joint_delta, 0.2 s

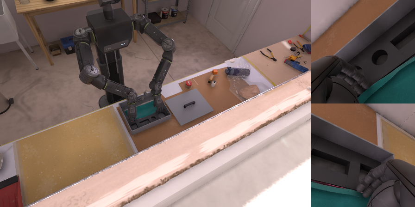R joints 86 17 -123 80 60 -59 109, 576 -90 57, -13 11 -98, 87 -46 -17, 25, tips 13 21 104, 18 58 105, 4 58 105, -11 58 102, -23 60 92. L joints 85 21 -121 78 61 -44 78, 588 84 57, -17 -3 -98, -98 2 17, 25, tips 13 -21 105, 18 -58 106, 3 -58 106, -10 -58 102, -23 -60 91. Torso joints 837. Base. Camera 1197 -383 1248, -45 34 -83, 52 85 7

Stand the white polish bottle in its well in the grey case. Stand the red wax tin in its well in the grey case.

R504503501506501497501499t500500500i499500499m500500500r500500500l500500500 L504502501503503497498501t500500500i501499500m500500500r500500500l500500500 B500500500
